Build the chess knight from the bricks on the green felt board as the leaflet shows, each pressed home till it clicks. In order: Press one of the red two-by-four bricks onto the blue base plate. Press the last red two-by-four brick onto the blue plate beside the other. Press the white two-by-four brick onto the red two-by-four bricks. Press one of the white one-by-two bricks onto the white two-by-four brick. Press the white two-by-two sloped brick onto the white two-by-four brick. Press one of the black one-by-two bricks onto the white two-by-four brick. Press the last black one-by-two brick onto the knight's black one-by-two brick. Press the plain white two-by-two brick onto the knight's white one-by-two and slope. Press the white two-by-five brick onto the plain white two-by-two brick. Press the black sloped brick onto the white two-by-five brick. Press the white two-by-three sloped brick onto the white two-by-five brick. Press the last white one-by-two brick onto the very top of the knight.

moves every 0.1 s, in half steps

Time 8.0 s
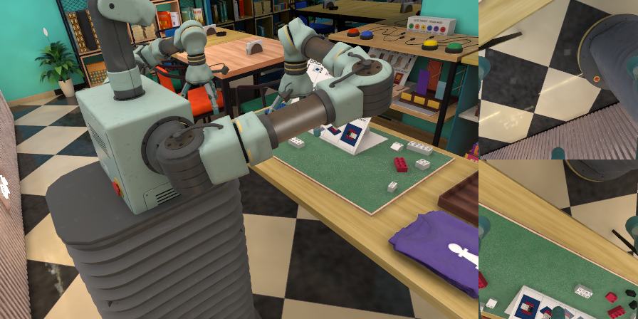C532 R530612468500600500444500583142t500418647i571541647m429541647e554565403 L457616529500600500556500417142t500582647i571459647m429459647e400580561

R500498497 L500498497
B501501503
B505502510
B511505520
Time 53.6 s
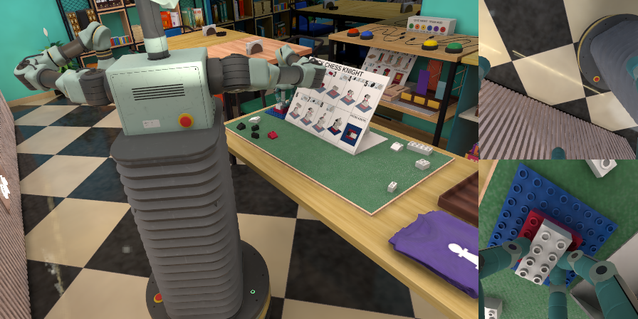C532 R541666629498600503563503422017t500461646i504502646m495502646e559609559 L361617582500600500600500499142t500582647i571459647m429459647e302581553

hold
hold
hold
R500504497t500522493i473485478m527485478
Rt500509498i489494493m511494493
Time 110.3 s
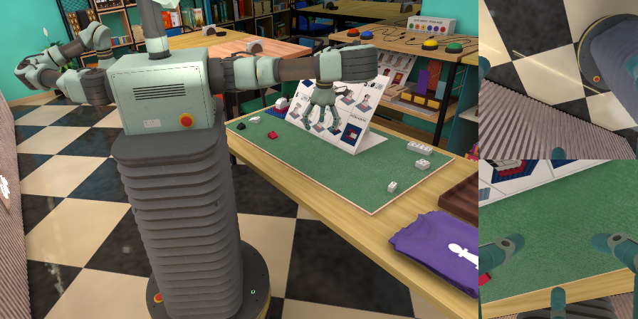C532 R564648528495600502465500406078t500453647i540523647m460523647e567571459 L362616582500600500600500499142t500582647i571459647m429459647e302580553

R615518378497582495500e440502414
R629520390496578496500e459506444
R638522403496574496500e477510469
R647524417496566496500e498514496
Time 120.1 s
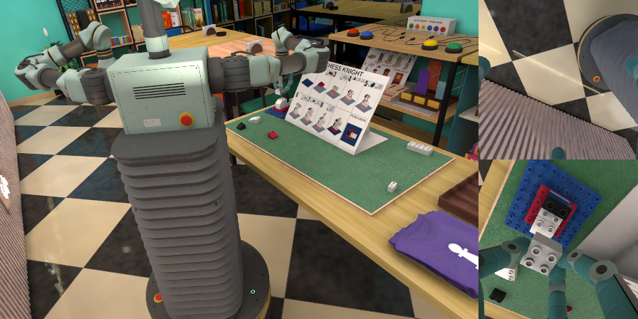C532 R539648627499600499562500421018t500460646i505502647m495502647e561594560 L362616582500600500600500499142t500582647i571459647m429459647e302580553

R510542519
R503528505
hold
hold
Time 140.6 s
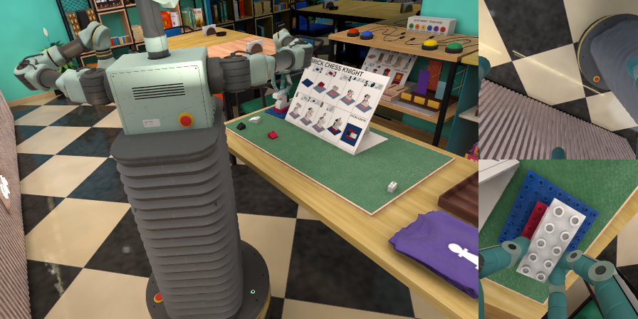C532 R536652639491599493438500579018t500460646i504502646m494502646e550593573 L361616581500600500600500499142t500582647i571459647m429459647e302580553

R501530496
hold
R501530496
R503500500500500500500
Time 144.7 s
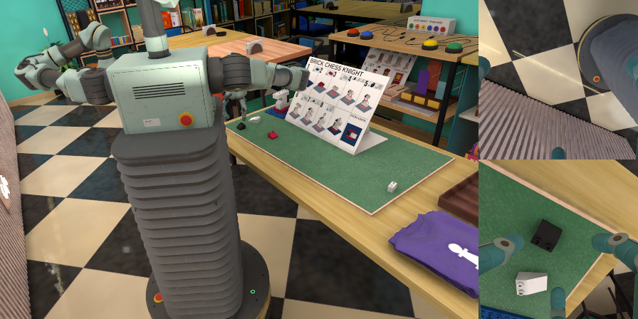C532 R484661601499600500447500585078t500452646i541523646m460523647e546614570 L361616582500600500600500499142t500582647i571459647m429459647e302580553

Ri494496503m507496503
Ri493496503m507496503
Ri492495502m509495501
Ri490494500m511494499
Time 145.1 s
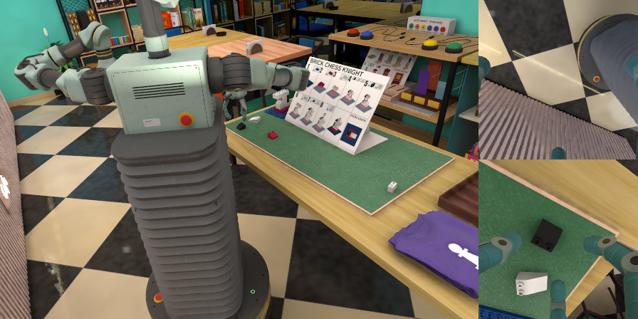C532 R484661602499600500447500585066t500450646i532518650m469518650e546614570 L361616582500600500600500499142t500582647i571459647m429459647e302580553

Ri489494499m512493499
Ri488494498m511494498
Ri489494498m511494498
Ri490494498m508495498
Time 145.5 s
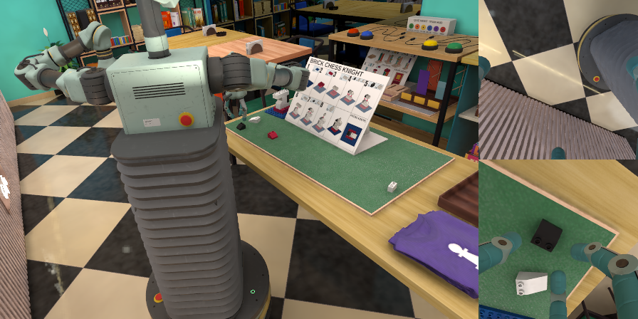C532 R484661602499600500447500585045t500450646i518511648m483510648e546614570 L361616582500600500600500499142t500582647i571459647m429459647e302580553

hold
hold
hold
R501510499501500499500
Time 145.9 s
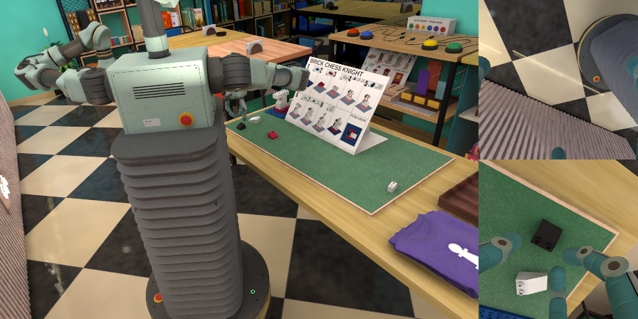C532 R484661602499600500447500585037t500450646i512507647m488507647e546614570 L361616582500600500600500499142t500582647i571459647m429459647e302580553

R500524500
R500540500
R500550503501502499500
R500550500
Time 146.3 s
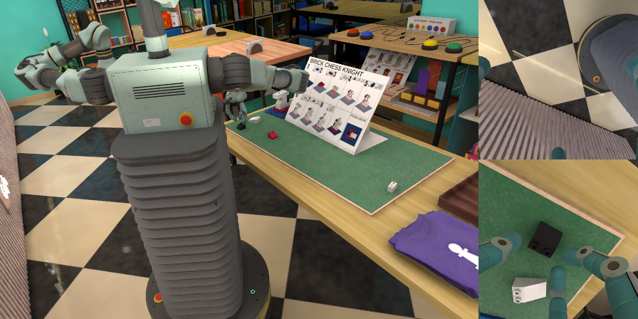C532 R484666602500600500448500585036t500450646i512507647m488507647e545617569 L361616582500600500600500499142t500582647i571459647m429459647e302580553

R500542500
R501528499
hold
hold
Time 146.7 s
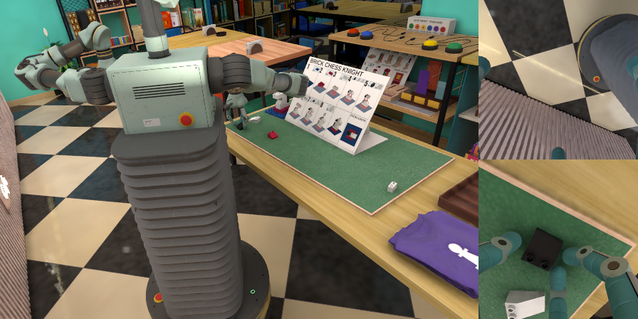C532 R484672602500600501448500586036t500450646i512507647m488507647e545621568 L361616582500600500600500499142t500582647i571459647m429459647e302580553

hold
hold
Rt500504500i496498500m504498500
Rt500505500
Rt500505500i495497500m505498500
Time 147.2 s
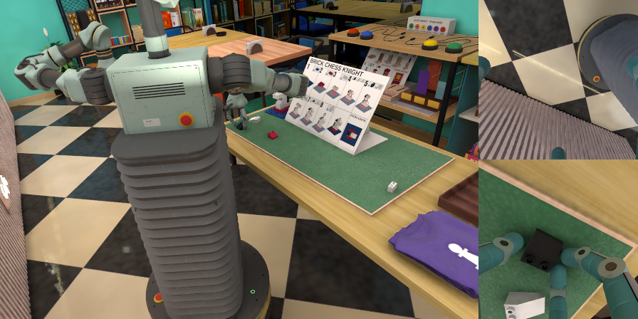C532 R484672602500600501448500586031t500453646i510506647m490506647e545621568 L361616582500600500600500499142t500582647i571459647m429459647e302580553

Rt500505500i495497500m505497500
Rt500505500i495497500m505497500
Rt500505500
Rt500500501i497499499m502499499
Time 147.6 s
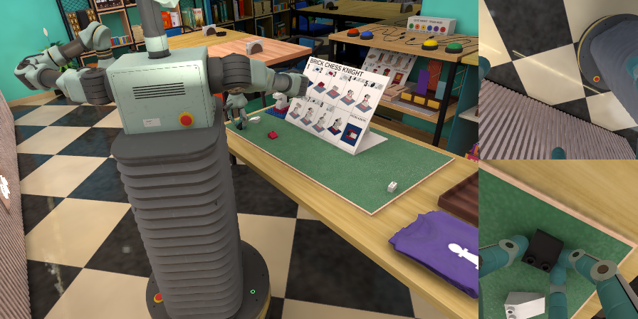C532 R484672602500600501448500586023t500457646i507503648m493503648e545621567 L361616582500600500600500499142t500582647i571459647m429459647e302580553

Rt500510498i486492490m514492490
Rt500521494i474486479m525486479
Rt500529490i468482470m532483470
R500496497i469483471m531483472
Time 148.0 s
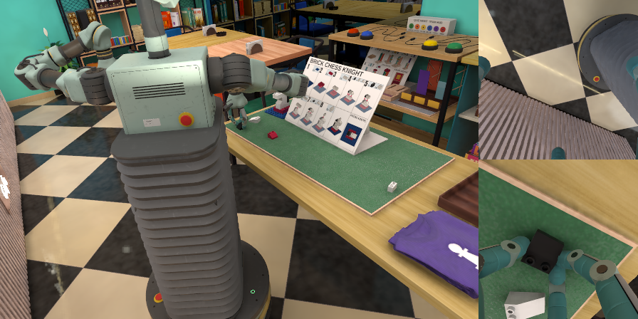C532 R484672602500600501448500586018t500460646i505502646m495502646e545621567 L361616582500600500600500499142t500582647i571459647m429459647e302580553

R500486497i468483471m532483472
R501472499500498500500
R509446502500490500500
R519426506500478500500
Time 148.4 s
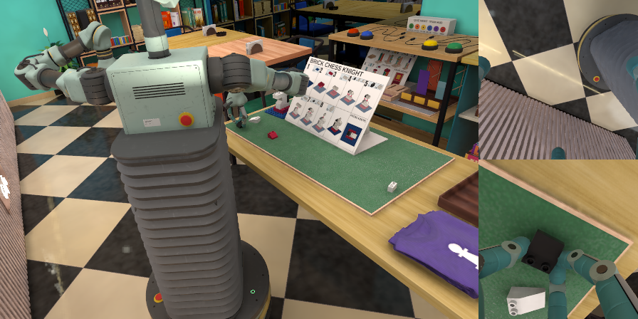C532 R484669602500600501447500585018t500460646i505502646m495502646e545619568 L361616582500600500600500499142t500582647i571459647m429459647e302580553

R533412514500456500500
R543412517499434501500
R549420520499418501500
R551432521500410500500
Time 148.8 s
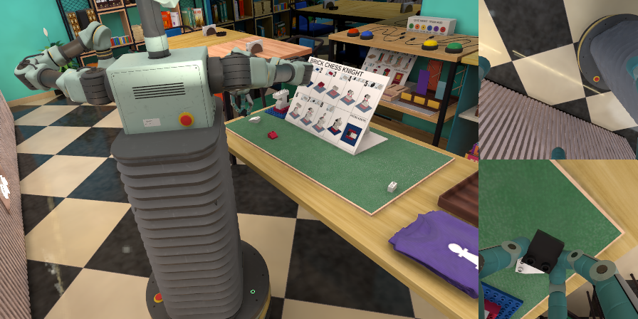C532 R490656605500600500425500566018t500460646i505502646m495502646e550607569 L361616582500600500600500499142t500582647i571459647m429459647e302580553

R549442520500406500500
R549448520500404500500
R548454519500404500500
R546458520500406500500
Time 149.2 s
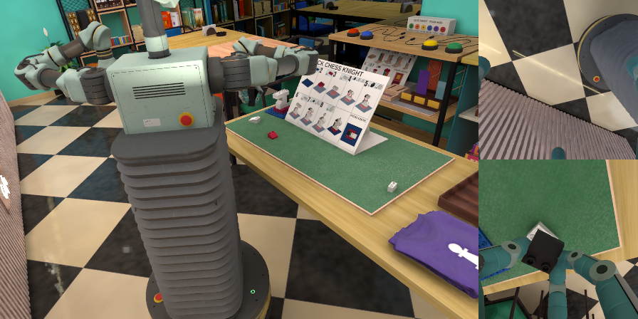C532 R497648608500600500402500521018t500460646i505502646m495502646e554597568 L361616582500600500600500499142t500582647i571459647m429459647e302580553

R546462520500406500500
R546466520500404500500
R546468520500404500500
R548472521500404500500
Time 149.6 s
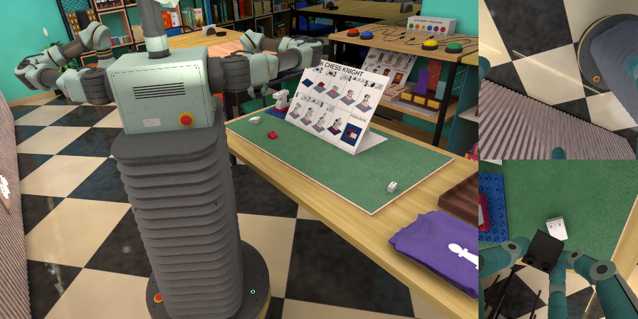C532 R504643612499600500404499471018t500460646i505502646m495502646e557590565 L361616582500600500600500499142t500582647i571459647m429459647e302580553

R548474521500404500500
R551478521500404500500
R549480523500404500500
R551482524503404500500
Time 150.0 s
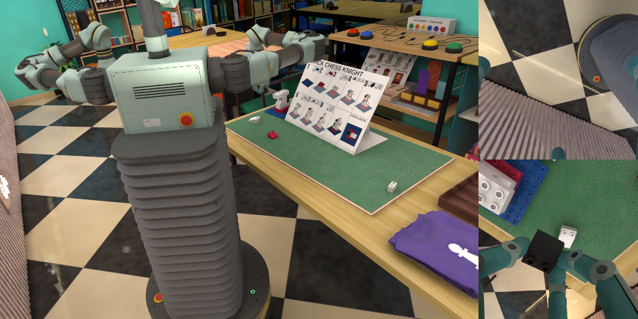C532 R512639615500600499431499427018t500460646i505502646m495502646e559584563 L361616582500600500600500499142t500582647i571459647m429459647e302580553

R551484524503404500500
R554488524501404499500
R555490525500404500500
R558494528500404500500
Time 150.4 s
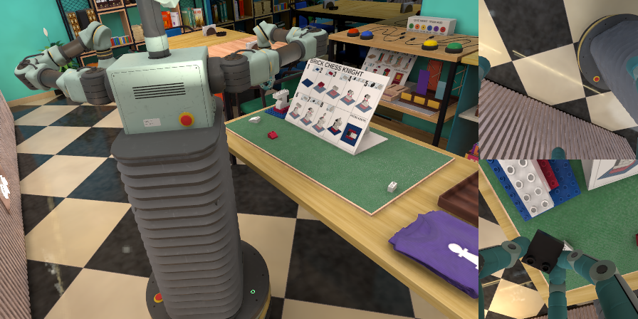C532 R520638620500600500476500403018t500460646i505502646m495502646e561580562 L362616582500600500600500499142t500582647i571459647m429459647e302580553

R561496531500406500500
R564500533500406500500
R570504536501406499500
R574508537501408499500
